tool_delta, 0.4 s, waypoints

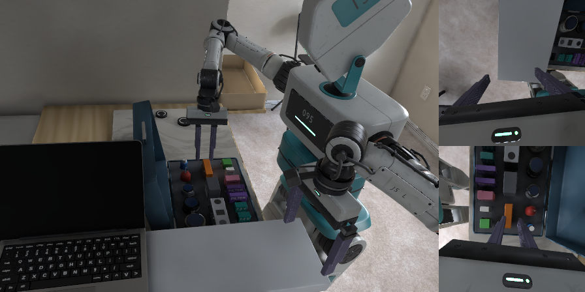R 27 771 948, 3 97 -26, -99 0 -12, 33. L 245 603 485, 0 100 0, -41 0 91, 128. Base. Camera 1749, 6 61 79, 100 -10 0

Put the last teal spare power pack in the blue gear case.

R430561474488500548521 L500500500 B500500500
